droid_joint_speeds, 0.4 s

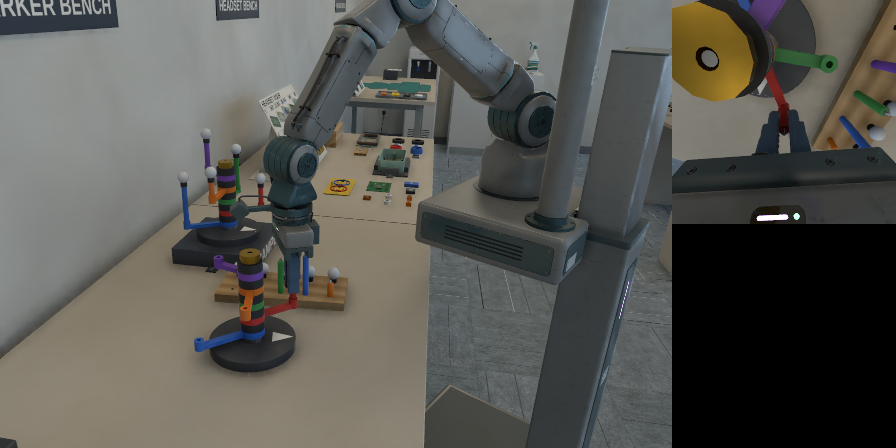R joints -61 49 16 95 -19 39 29, 230 522 103, 0 -1 -100, 84 -55 0, 11. Torso joints 603. Base. Camera -360 1142 563, 58 -72 -37, -77 -63 3

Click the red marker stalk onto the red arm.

[-0.01, 0.06, -0.02, -0.02, -0.01, -0.04, 0.00, 1.00, -0.001, 0.000, 0.000, 0.000]
